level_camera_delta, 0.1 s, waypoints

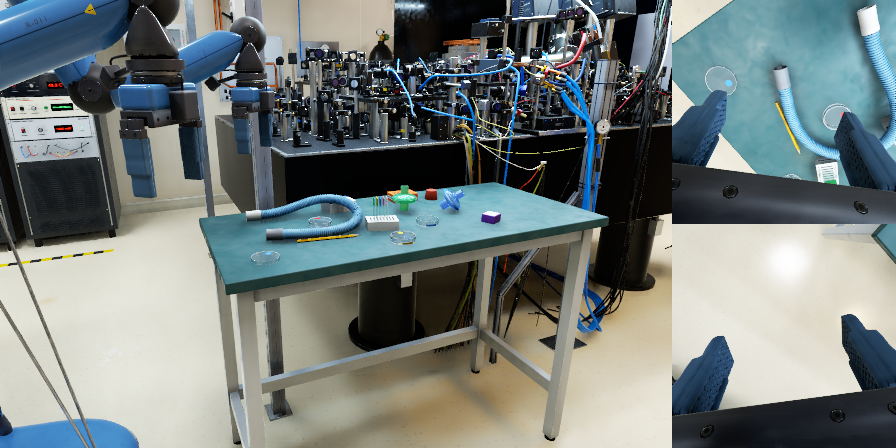R -225 135 611, 0 100 0, 31 0 95, 94. L -181 153 1030, 0 100 0, 31 0 95, 94. Base. Camera 1117, 0 31 95, 100 2 0

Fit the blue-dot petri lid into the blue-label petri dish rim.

R501500500 L501500500 B551457525
